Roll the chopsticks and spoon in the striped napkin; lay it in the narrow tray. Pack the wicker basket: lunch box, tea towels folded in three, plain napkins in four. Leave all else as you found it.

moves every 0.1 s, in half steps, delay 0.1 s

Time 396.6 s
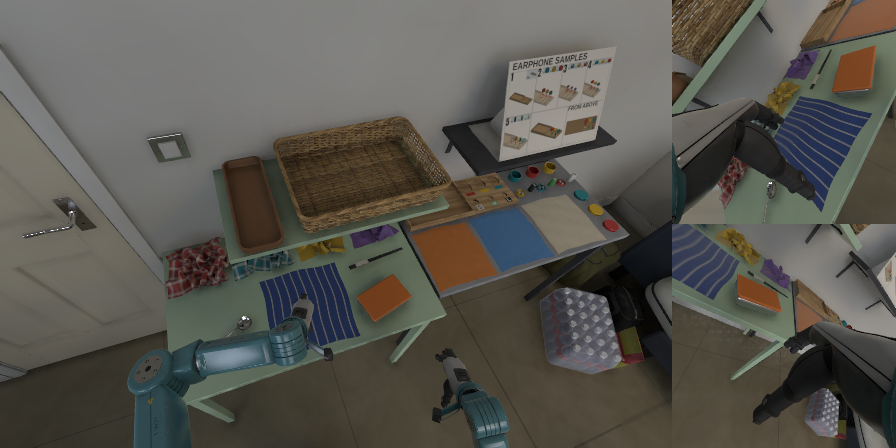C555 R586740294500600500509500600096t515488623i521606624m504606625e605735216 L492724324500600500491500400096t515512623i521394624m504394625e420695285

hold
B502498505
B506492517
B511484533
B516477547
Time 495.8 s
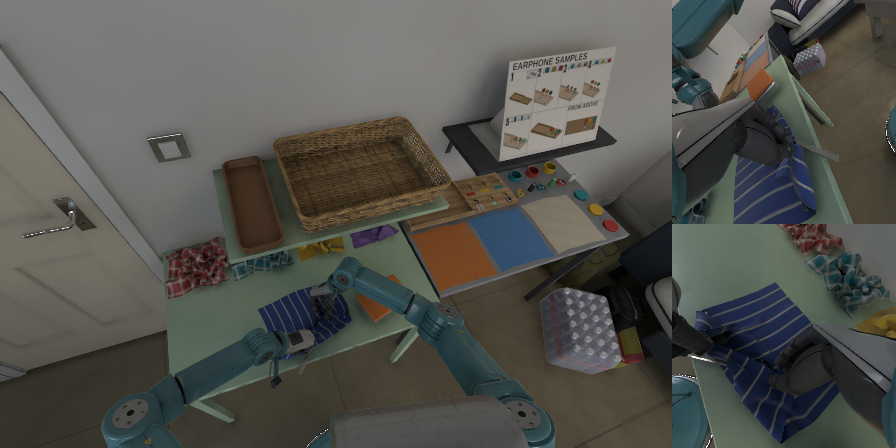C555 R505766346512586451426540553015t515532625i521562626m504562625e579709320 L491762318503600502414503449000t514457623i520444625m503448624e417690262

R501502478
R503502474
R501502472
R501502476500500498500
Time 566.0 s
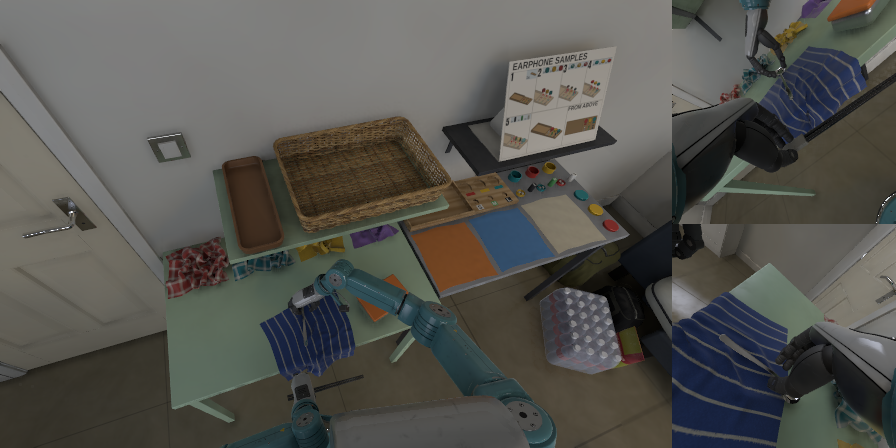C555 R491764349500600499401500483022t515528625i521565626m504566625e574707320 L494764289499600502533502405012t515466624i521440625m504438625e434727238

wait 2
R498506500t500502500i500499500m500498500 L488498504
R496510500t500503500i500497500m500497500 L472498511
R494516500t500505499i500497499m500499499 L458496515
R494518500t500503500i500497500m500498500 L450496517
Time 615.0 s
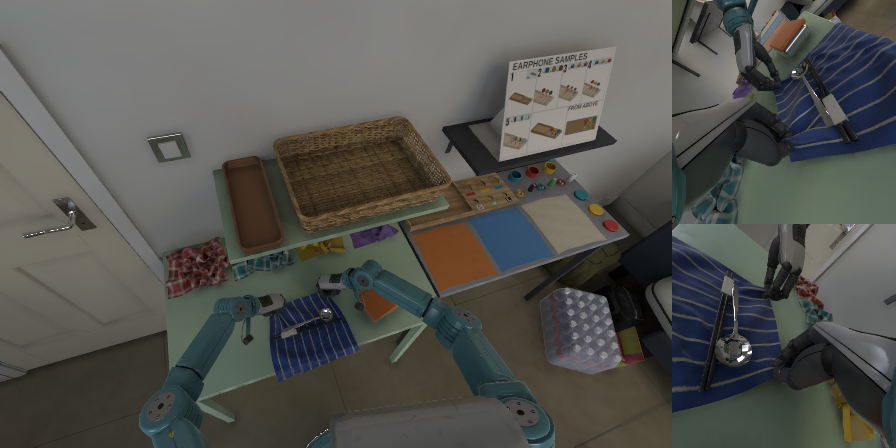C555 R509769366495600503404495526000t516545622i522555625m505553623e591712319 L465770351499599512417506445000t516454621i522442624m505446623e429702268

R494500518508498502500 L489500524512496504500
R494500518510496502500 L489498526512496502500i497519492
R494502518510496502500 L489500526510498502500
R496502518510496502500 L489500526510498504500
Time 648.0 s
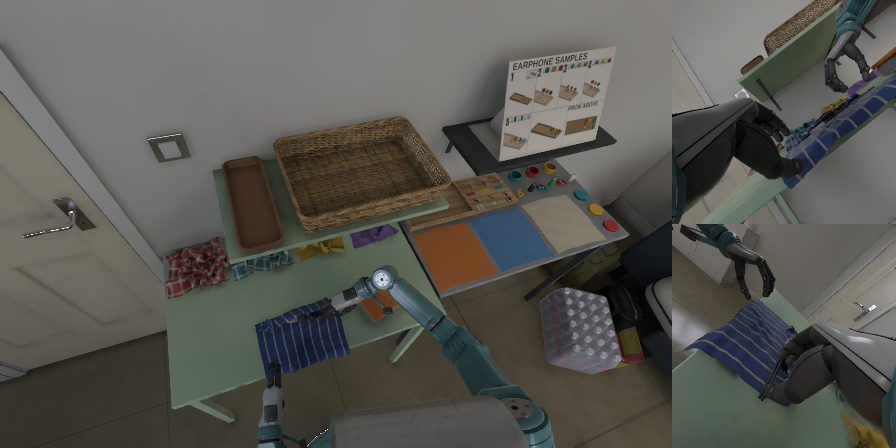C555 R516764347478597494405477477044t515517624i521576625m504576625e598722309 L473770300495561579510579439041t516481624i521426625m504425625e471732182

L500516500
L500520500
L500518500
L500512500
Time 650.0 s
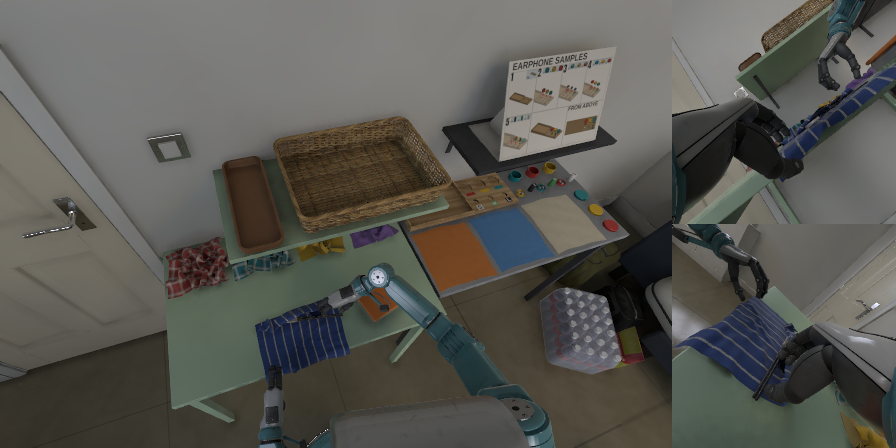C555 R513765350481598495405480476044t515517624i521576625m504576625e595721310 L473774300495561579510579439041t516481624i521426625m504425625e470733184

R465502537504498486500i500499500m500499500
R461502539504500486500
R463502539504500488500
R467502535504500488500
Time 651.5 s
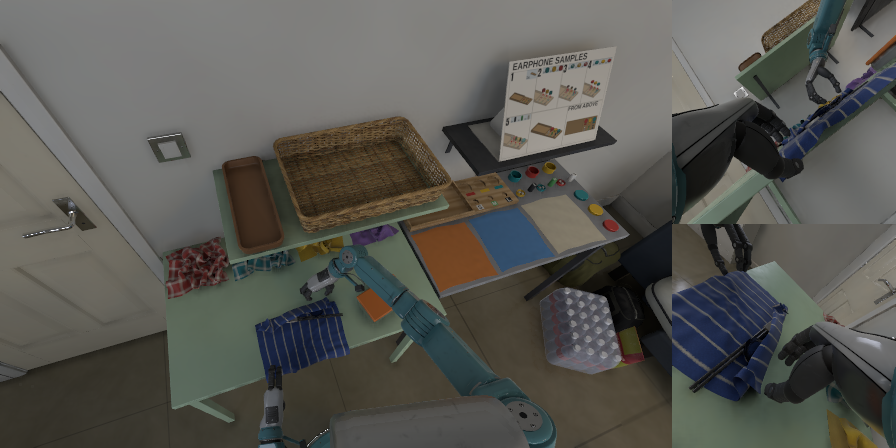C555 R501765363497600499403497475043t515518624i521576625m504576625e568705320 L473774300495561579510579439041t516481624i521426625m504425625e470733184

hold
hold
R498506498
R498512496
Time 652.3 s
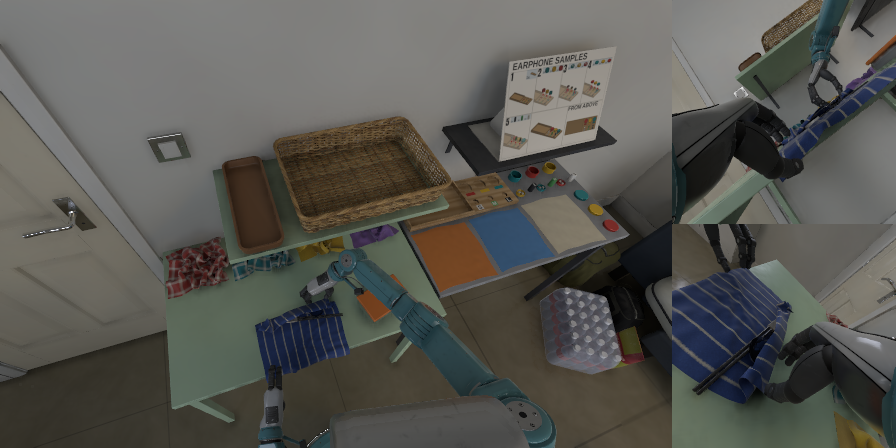C555 R501769362497600499403497475043t515518624i521576625m504576625e568706319 L473774300495561579510579439041t516481624i521426625m504425625e470733184

R500514498
R500512500
R498508500
R500510500
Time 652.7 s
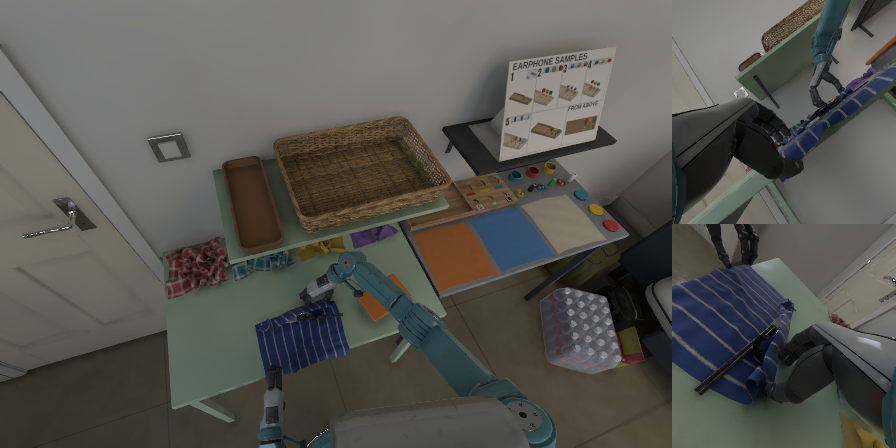C555 R500771362497600499403497475043t515518624i521576625m504576625e566706318 L473774300495561579510579439041t516481624i521426625m504425625e470733184

Rt500501500
hold
Rt499502500
R502510498
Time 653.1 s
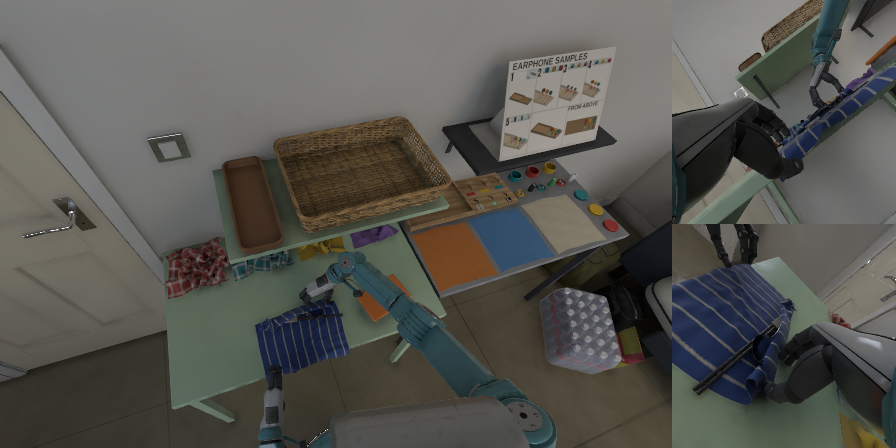C555 R500772362498600499403498475043t516517624i521576625m504576625e565706318 L473774300495561579510579439041t516481624i521426625m504425625e470733184

Rt499503500
hold
Rt498503500
Rt499501500
Rt500508499i500495499m500498499
Rt501516497i500490498m500495499
Rt501522496i500487498m500493499
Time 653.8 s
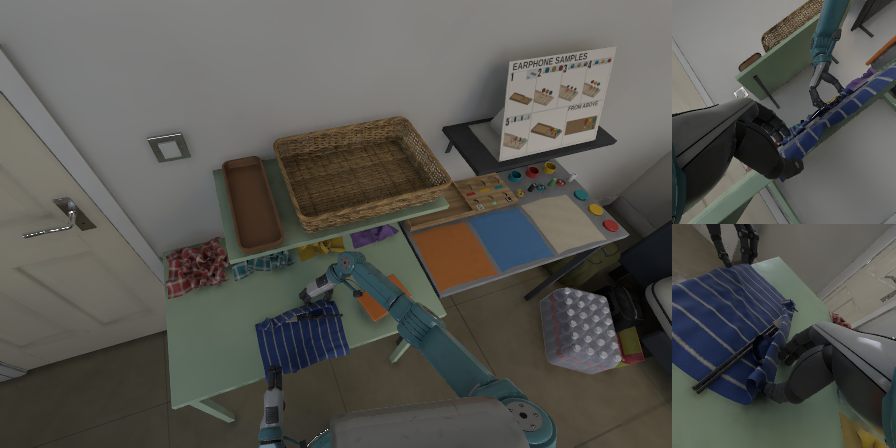C555 R500772362498600499403498475042t516517624i521574625m504575625e566706318 L473774300495561579510579439041t516481624i521426625m504425625e470733184

Rt502523494i500487497m500492498
Rt501514497m500493499
Rt500503500i500497500
Rt499494503i500502502m500498501
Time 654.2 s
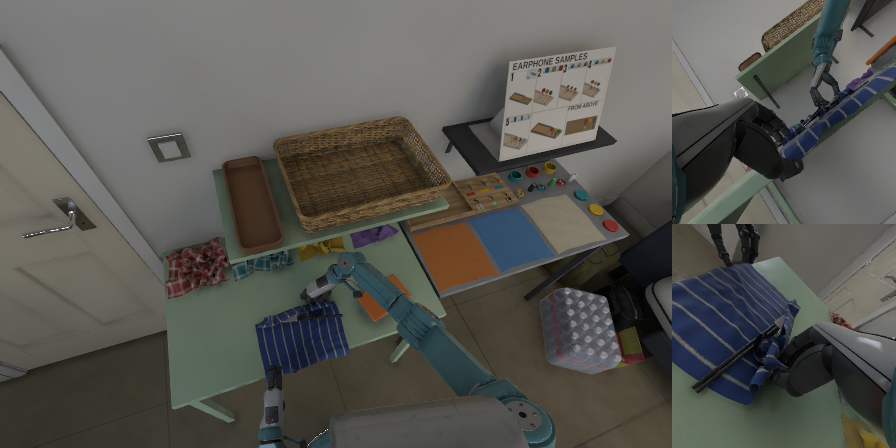C555 R500772361498600499403497475006t517542619i521559622m504566623e565706318 L473774300495561579510579439041t516481624i521426625m504425625e470733184

hold
Rt499493502i500504501m500500501
Rt499490503i500507502m500503501
Rt499487503i500509502m500504501
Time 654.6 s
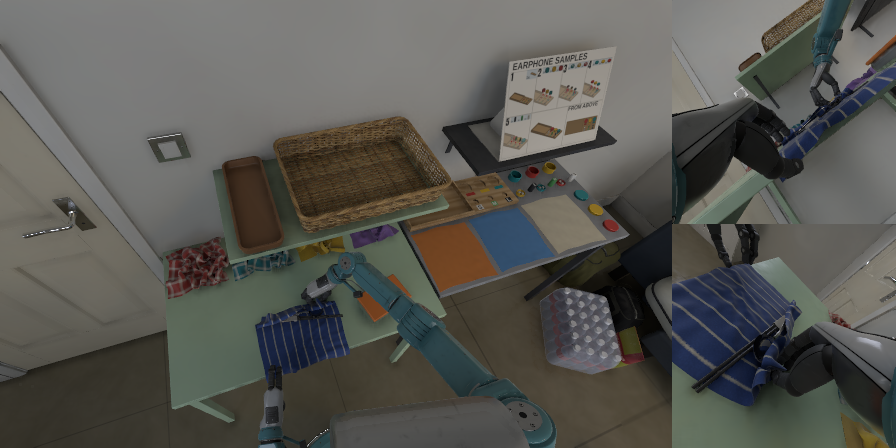C555 R500772361497600499403497475009t516538621i521560623m504564624e566706318 L473774300495561579510579439041t516481624i521426625m504425625e470733184

Rt499487503m500504501
R504506500t499487502i500506501
Rt499490502i500501501m500499501
Rt499495501i500501500m500501500
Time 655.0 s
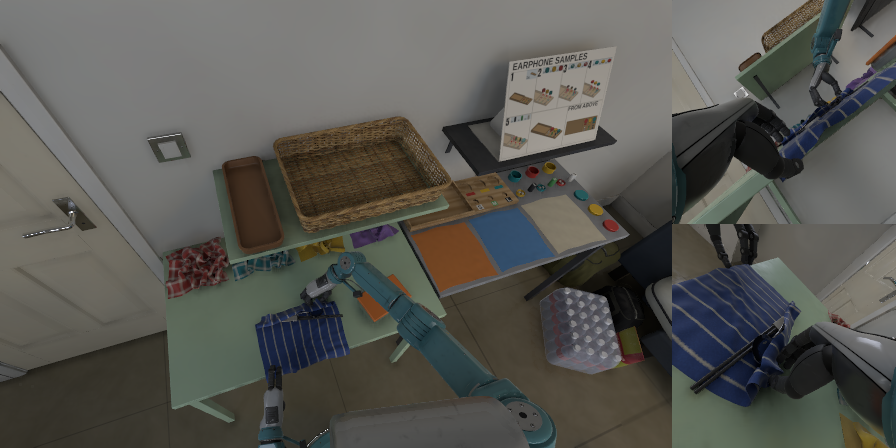C555 R500772361497600499403497475024t516530623i521569625m504568625e566706318 L473774300495561579510579439041t516481624i521426625m504425625e470733184

Rt500503500i500497499m500499499
Rt500508499i500495499m500498499
R504508502t501511498i500493498m500497499
R502508500t502517495i500489497m500495499
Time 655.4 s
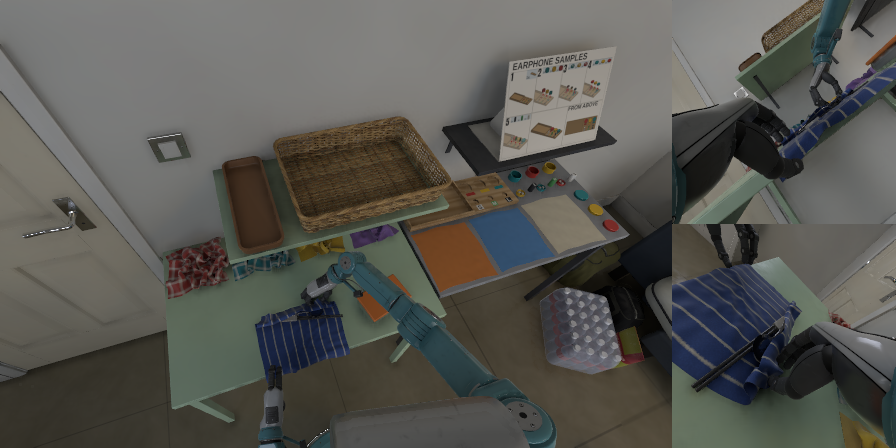C555 R501772362498600499403497475022t515530623i521567625m504568624e566706318 L473774300495561579510579439041t516481624i521426625m504425625e470733184

Rt502517495i500489497m500494499
Rt501509497i500494498
Rt500501500i500498500
hold
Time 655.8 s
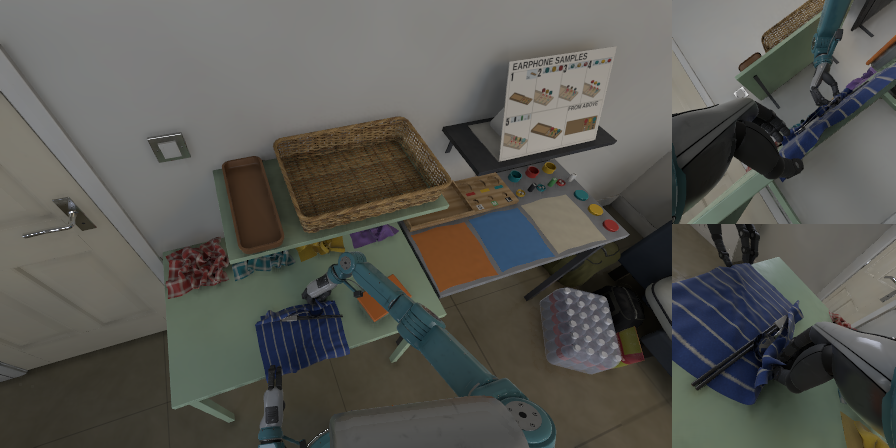C555 R500772362497600499403497475000t517545620i521558623m504561623e566706318 L473774300495561579510579439041t516481624i521426625m504425625e470733184

Rt499499501i500498501
Rt500505499i500495499m500498500
R504504500
R504504500t501511496i499492497m500496499
Ri499491497m500496499
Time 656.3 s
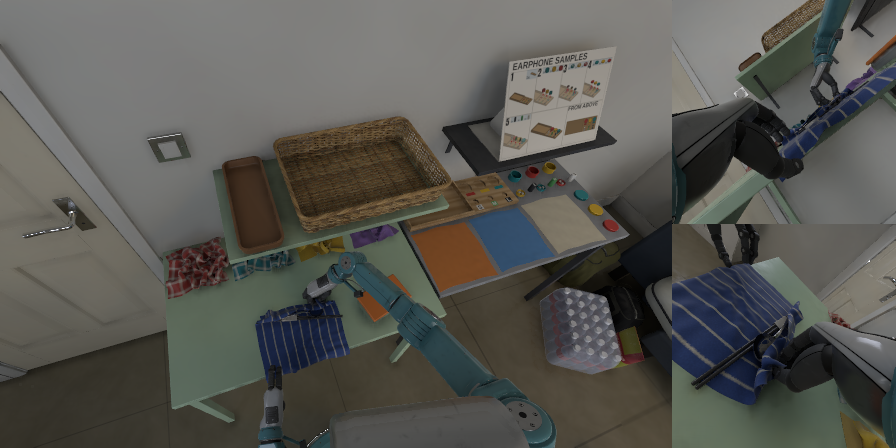C555 R501772362497600499403497475000t517544621i521558623m504559623e566706318 L473774300495561579510579439041t516481624i521426625m504425625e470733184

hold
Rt502515493i499487495m500497499
Rt502516493m500497499
Rt502517492i500486495
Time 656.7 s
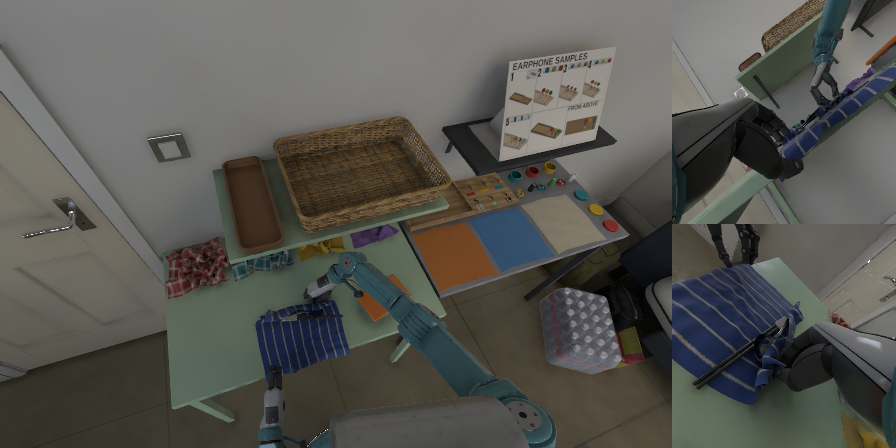C555 R501772362497600498403497475000t516545621i520558624m504555622e566706318 L473774300495561579510579439041t516481624i521426625m504425625e470733184

Rm501498500
Rt502517492i500485494m501498500
Ri498484494
R502502500502500500500t502517492i498484494m500497499
R504498500506502502500
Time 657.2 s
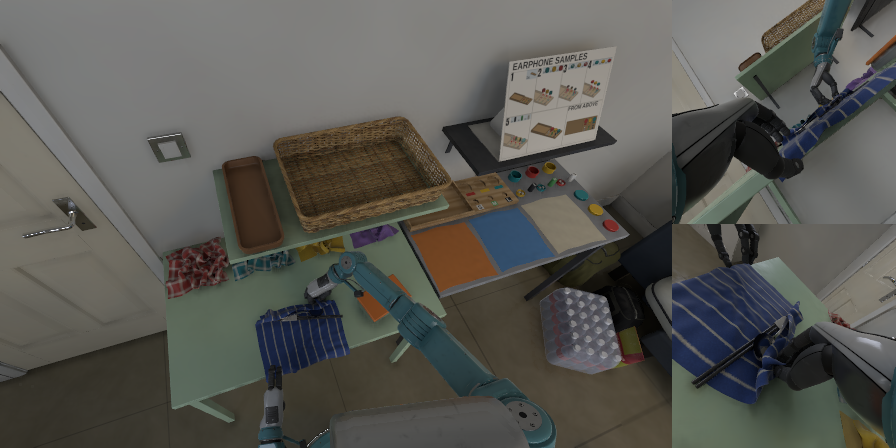C555 R501772362497600499403497475000t516547621i521558624m505553622e566706318 L473774300495561579510579439041t516481624i521426625m504425625e470733184

R504494500512508504500t503518491
R504486498516512506500i499483493
R504482498518512508500m500497499
R504484498516510508500
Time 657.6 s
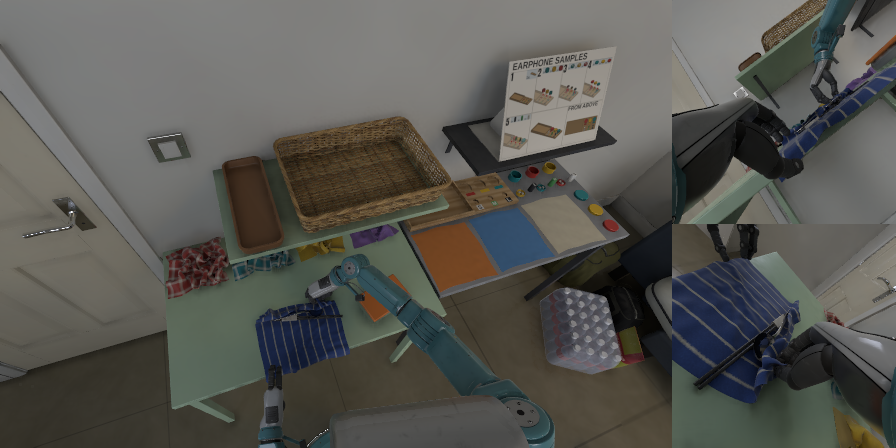C555 R501770362495600507402496479000t515547621i521557625m505552622e575712316 L473774300495561579510579439041t516481624i521426625m504425625e470733184

R502490498510506506500t503518491e532512495
hold
R500498500
R500500500500500500500
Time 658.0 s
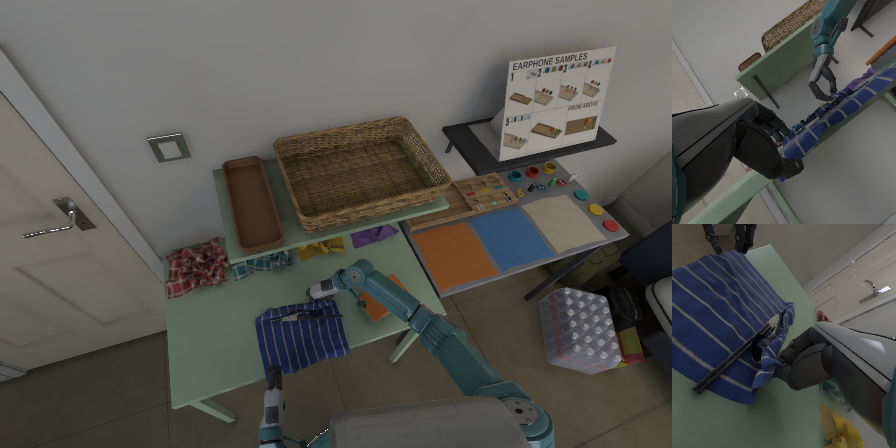C555 R502768362492599515401494484000t515547621i521557625m504552622e582716315 L473774300495561579510579439041t516481624i521426625m504425625e470733184

R500500500
hold
hold
L500486498498500500500
L502470496494500500500
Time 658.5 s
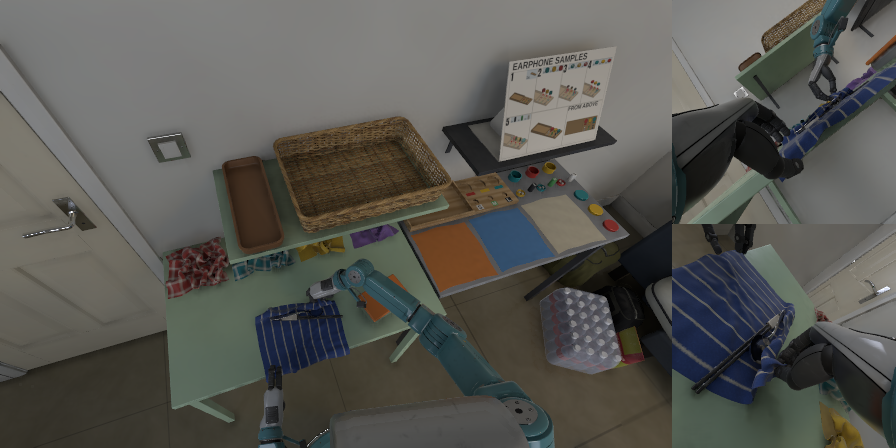C555 R502768362492599515401494484000t515547621i521557625m504552622e582716315 L473774300495561579510579439041t516481624i521426625m504425625e470733184

L502462496490500498500
L500464498490500498500
L500470502488500498500
L498476506484500498500
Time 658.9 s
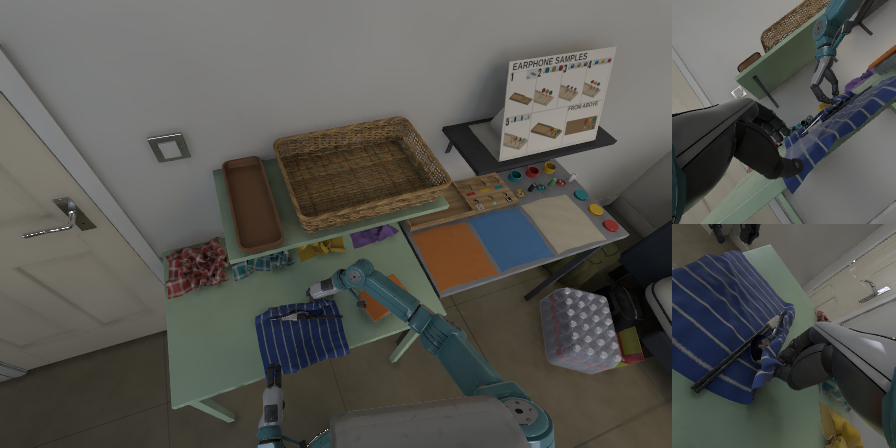C555 R502768362492599515401494484000t515547621i521557625m504552622e582716315 L473768300496566575510575435041t516481624i521426625m504425625e474731180

L494478512480500498500
L492480518476502497500
L493482522474504497500
L491484526472504497500e539518551
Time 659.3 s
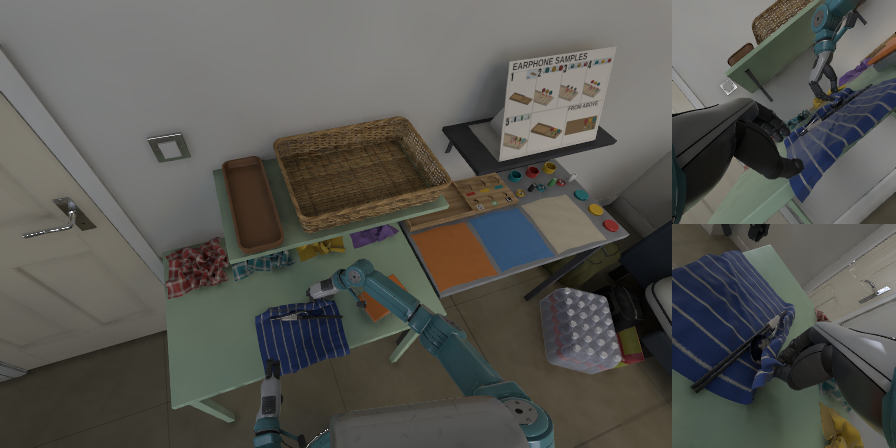C555 R502768362492599515401494484000t515547621i521557625m504552622e582716315 L472763302497576565511564424041t516481624i521426625m504425625e485731182

L489486528470502497500e517524558
L489488530470502497500e495528562
L489492530472504499500e475528563
L489492532476506499500e459524561
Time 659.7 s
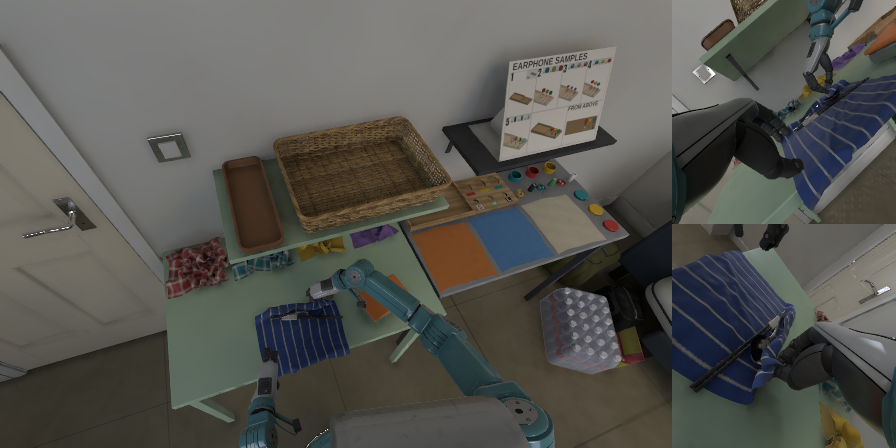C555 R502768362492599515401494484000t515547621i521557625m504552622e582716315 L470761307501588547510547412041t516481624i521426625m504425625e489736194

L489496532480508498500e443520555
L489498532482510500500e431516552
L489500534484514500500e415512552
L489502538486520500500e403504554
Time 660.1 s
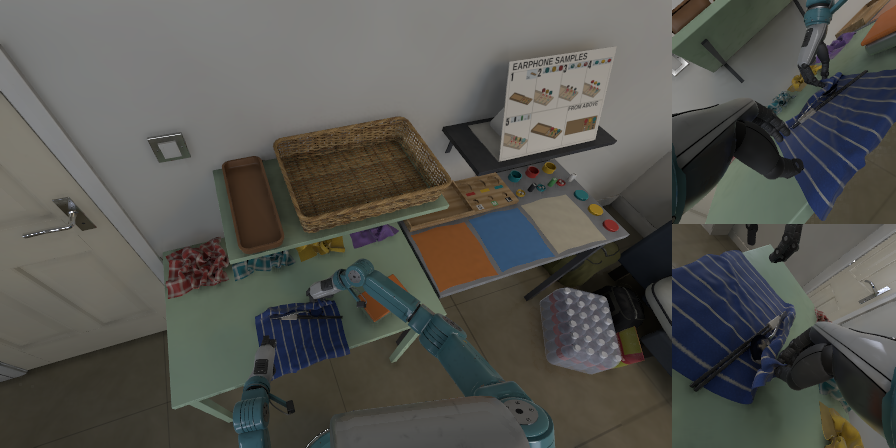C555 R502768362492599515401494484000t515547621i521557625m504552622e582716315 L468760313503594533505532406041t516481624i521426625m504425625e478740206

L487502540488526502500e399496556
L485502540488530502500e409488560
L485504540488532502500e425484564
L487502542490532502500e437480563
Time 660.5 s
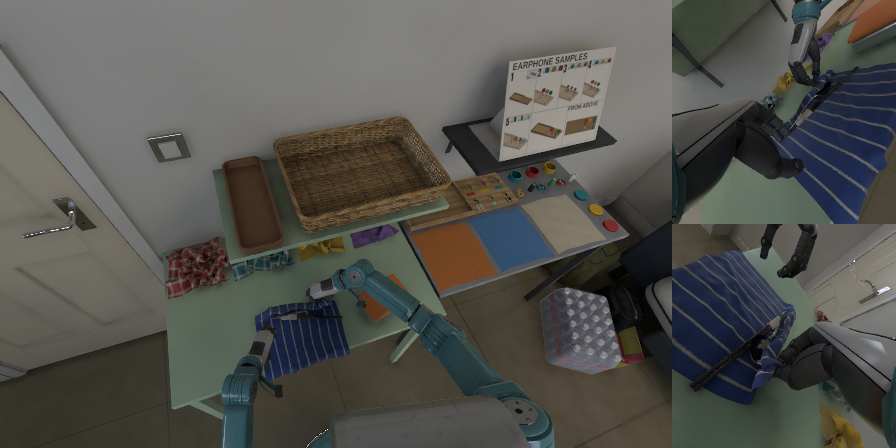C555 R502768362492599515401494484000t515547621i521557625m504552622e582716315 L466761321506597522488523403041t516481624i521426625m504425625e458740219

L487502540492534502500e445476563
L487502538492534504500
L487504538494534504500
L489504538494534504500
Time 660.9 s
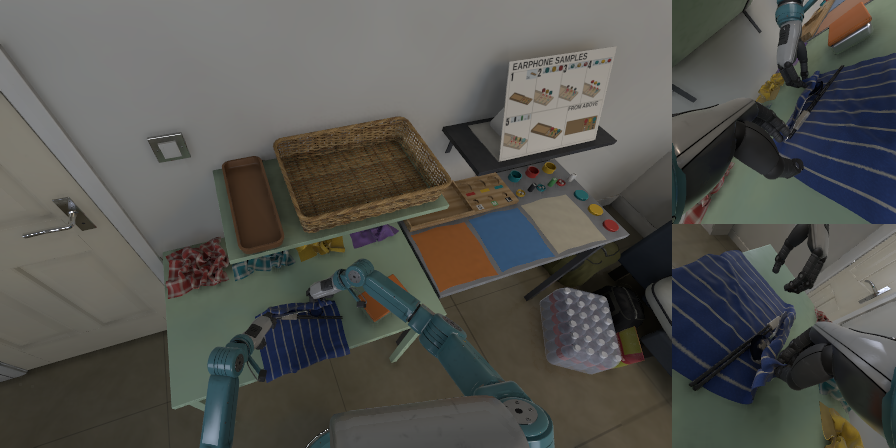C555 R502768362492599515401494484000t515547621i521557625m504552622e582716315 L463761329508599513464515408041t516481624i521426625m504425625e446735233

L489504536494536504500
L489502536496536504500
L489504536496534504500
L491504536496534506500
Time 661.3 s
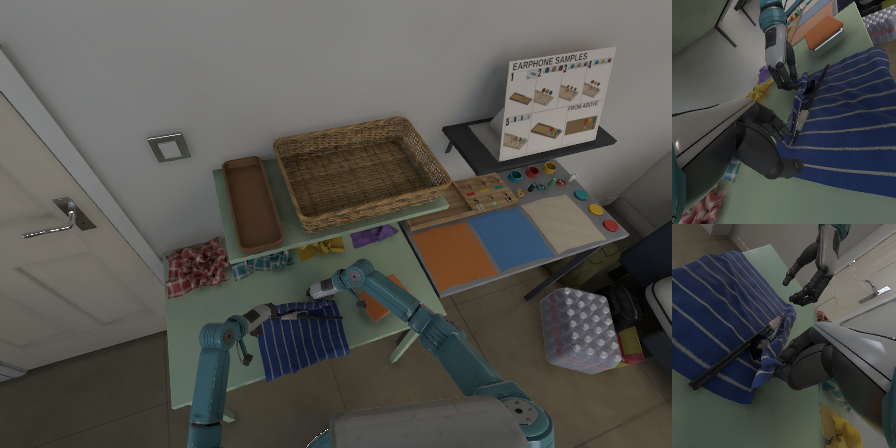C555 R502768362492599515401494484000t515547621i521557625m504552622e582716315 L460762337508599507441510420041t516481624i521426625m504425625e441728246

L491504534496534506500
L491502532498534506500
L491502530498530504500
L493502526498526504500i500499500m500499500
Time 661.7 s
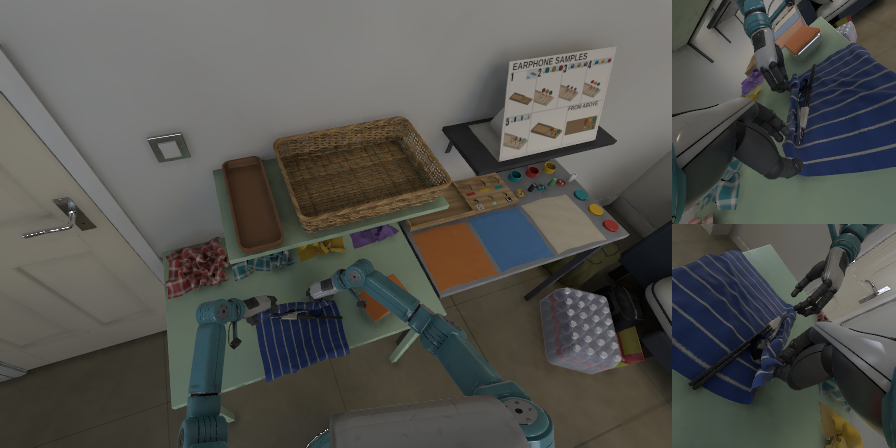C555 R502768362492599515401494484000t515547621i521557625m504552622e582716315 L458763344505600503422506437041t516481624i521426625m504425625e440720260

L494502520498522504500
L496502514500516504500
L498500508
hold
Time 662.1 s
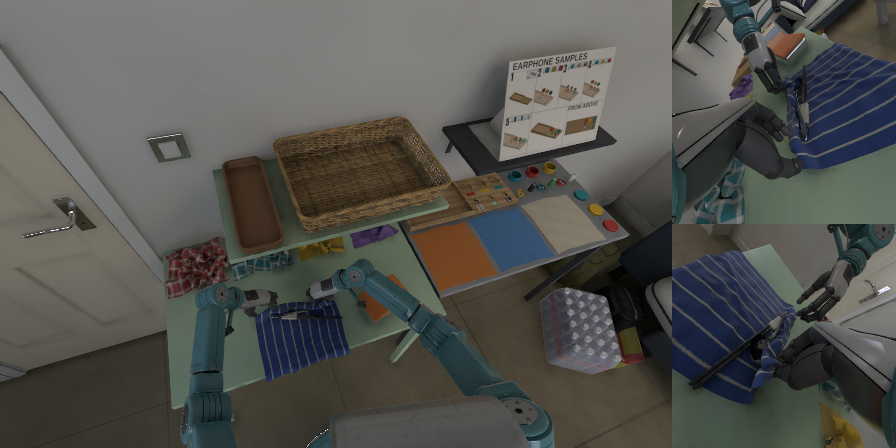C555 R502768362492599515401494484000t515547621i521557625m504552622e582716315 L457764349503600501413503451042t515481624i521425625m504424625e442713270

hold
hold
hold
L512504510500502500500
L524506519500504500500
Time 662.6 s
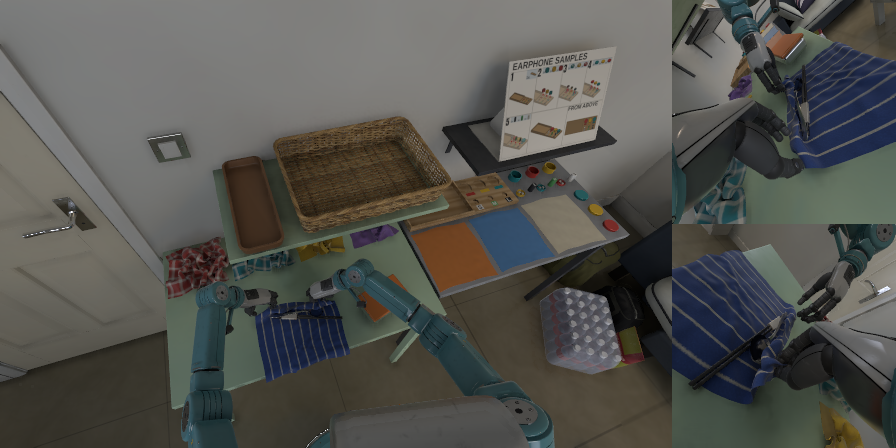C555 R502768362492599515401494484000t515547621i521557625m504552622e582716315 L457764349502600502413503452042t515481624i521425625m504424625e443713270

L535508527500506500500
L539510529500506500500
L535510527500504500500
L526512519500504500500
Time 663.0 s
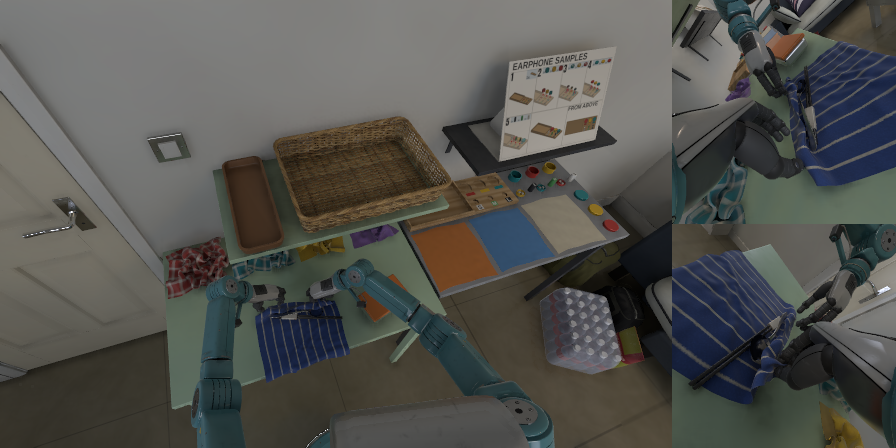C555 R502768362492599515401494484000t515547621i521557625m504552622e582716315 L463765354503600501411503455042t515481624i521425625m504424625e448708277

L514516510
L506520504
L502520502
L502520500
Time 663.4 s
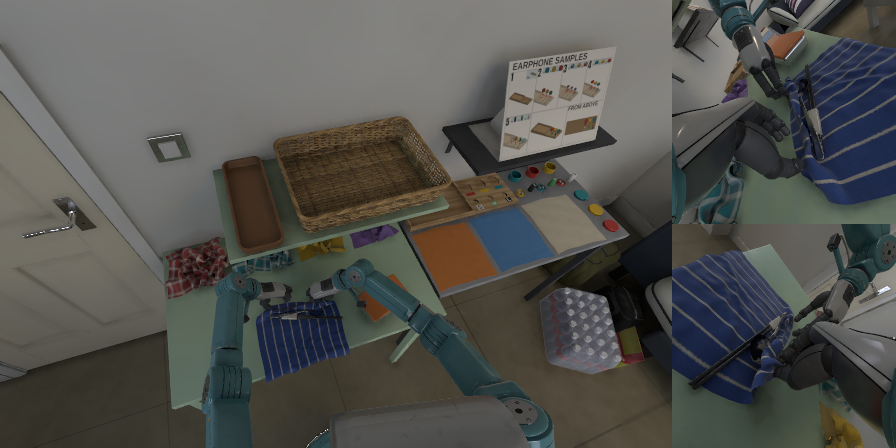C555 R502768362492599515401494484000t515547621i521557625m504552622e582716315 L467769357503600501410503457042t515481624i521425625m504424625e453704281

L500518498
L500514498
hold
Lt499501500
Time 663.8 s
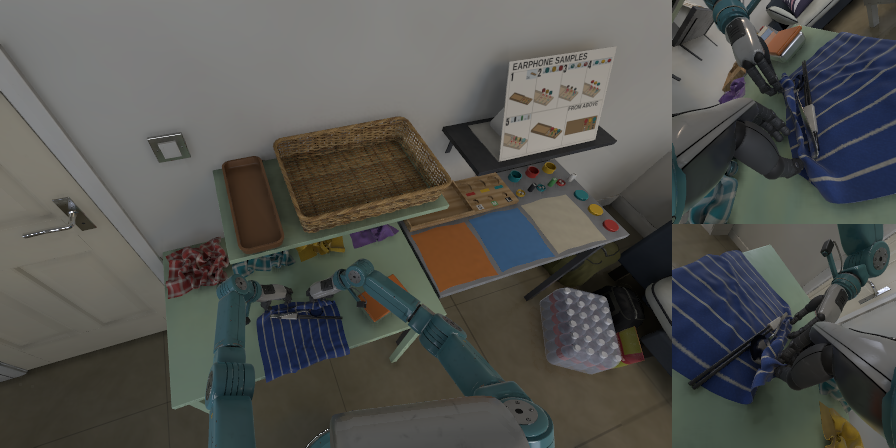C555 R502768362492599515401494484000t515547621i521557625m504552622e582716315 L467772357503600501410503457042t516481624i521425625m504424625e455703283

L500508498
hold
Lt499498500i500502500m500502500
L500508498t500496500
Lt499499500
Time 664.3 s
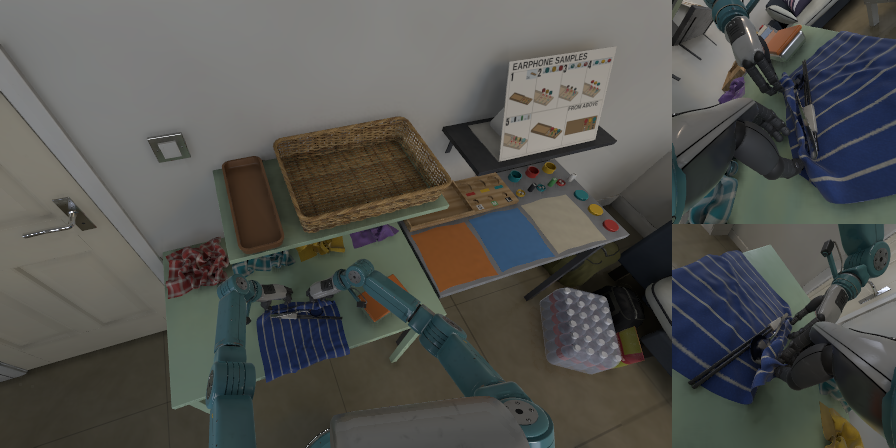C555 R502768362492599515401494484000t515547621i521557625m504552622e582716315 L467772357502600501410502456041t516481624i521426625m504425625e455702283

Lt499496500i500502500m500501500
Lt500490499i500506499m500503499
Lt501482497i500511498m500506499
Lt501478495i500513497m500508498
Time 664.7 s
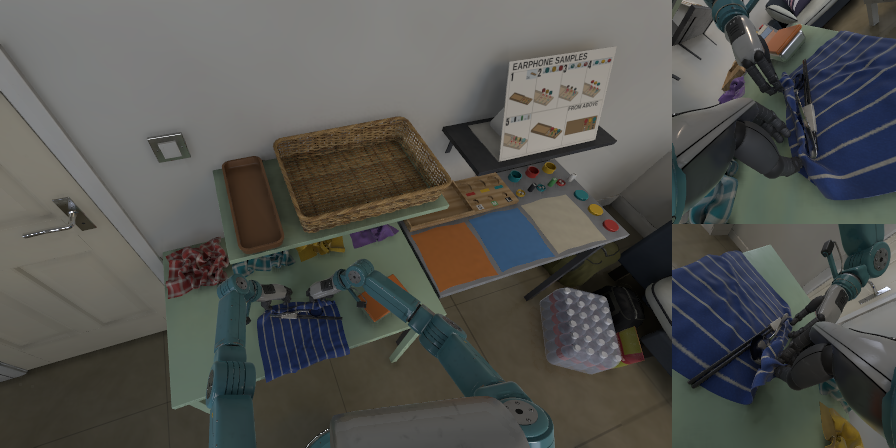C555 R502768362492599515401494484000t515547621i521557625m504552622e582716315 L467772357502600501410502456032t516476624i521430625m504428625e455702283

Lt501486496m500507499
Lt499514503i500492502m500497501
Lt498520505i500487503m500494502
Lt499515504i500488503m500495502
